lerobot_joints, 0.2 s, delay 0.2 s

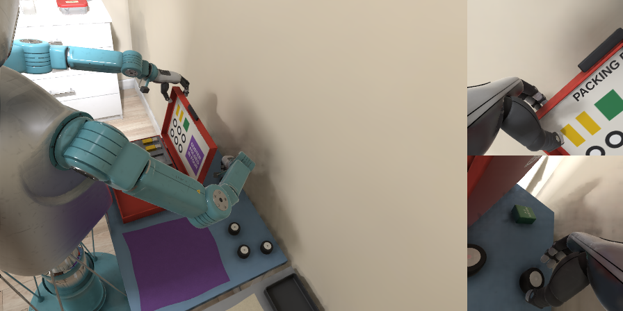R joints 25 46 -29 65 77 -44 -43, 491 -403 48, 0 0 -100, 87 50 0, 54, tips 15 12 125, 21 81 125, 4 81 125. L joints 76 1 -84 62 46 -36 33, 602 -123 265, 23 -20 -95, -71 63 -30, 50, tips 15 -14 124, 21 -79 125, 4 -79 125. Torso joints 413. Base. Camera -271 -560 986, 68 13 -72, 34 -93 16
{"right_j1.pos": 24.8, "right_j2.pos": 45.7, "right_j3.pos": -29.0, "right_j4.pos": 65.2, "right_j5.pos": 77.4, "right_j6.pos": -43.8, "right_j7.pos": -43.2, "right_grip.pos": 56, "right_thumb_x.pos": 14.9, "right_thumb_y.pos": 12.1, "right_thumb_z.pos": 124.7, "right_index_x.pos": 21.3, "right_index_y.pos": 80.9, "right_index_z.pos": 125.2, "right_middle_x.pos": 3.7, "right_middle_y.pos": 81.2, "right_middle_z.pos": 125.5, "left_j1.pos": 75.8, "left_j2.pos": 1.4, "left_j3.pos": -84.0, "left_j4.pos": 61.7, "left_j5.pos": 45.8, "left_j6.pos": -36.1, "left_j7.pos": 32.6, "left_grip.pos": 52, "left_thumb_x.pos": 15.2, "left_thumb_y.pos": -14.4, "left_thumb_z.pos": 124.4, "left_index_x.pos": 21.1, "left_index_y.pos": -79.3, "left_index_z.pos": 125.4, "left_middle_x.pos": 4.1, "left_middle_y.pos": -79.4, "left_middle_z.pos": 125.1, "t1.pos": 412.9, "forward.pos": 0.0, "left.pos": 0.0, "turn_left.pos": 0.0}

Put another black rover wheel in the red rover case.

{"right_j1.pos": 25.5, "right_j2.pos": 42.7, "right_j3.pos": -28.8, "right_j4.pos": 59.4, "right_j5.pos": 79.0, "right_j6.pos": -42.5, "right_j7.pos": -48.7, "right_grip.pos": 46, "right_thumb_x.pos": 14.9, "right_thumb_y.pos": 17.1, "right_thumb_z.pos": 124.7, "right_index_x.pos": 21.3, "right_index_y.pos": 75.9, "right_index_z.pos": 125.2, "right_middle_x.pos": 3.7, "right_middle_y.pos": 76.2, "right_middle_z.pos": 125.5, "left_j1.pos": 75.8, "left_j2.pos": 1.4, "left_j3.pos": -84.0, "left_j4.pos": 61.7, "left_j5.pos": 45.8, "left_j6.pos": -36.1, "left_j7.pos": 32.6, "left_grip.pos": 52, "left_thumb_x.pos": 15.4, "left_thumb_y.pos": -14.1, "left_thumb_z.pos": 124.4, "left_index_x.pos": 21.0, "left_index_y.pos": -78.7, "left_index_z.pos": 125.5, "left_middle_x.pos": 4.2, "left_middle_y.pos": -79.3, "left_middle_z.pos": 125.1, "t1.pos": 412.9, "forward.pos": 0.1, "left.pos": 0.1, "turn_left.pos": 0.0}
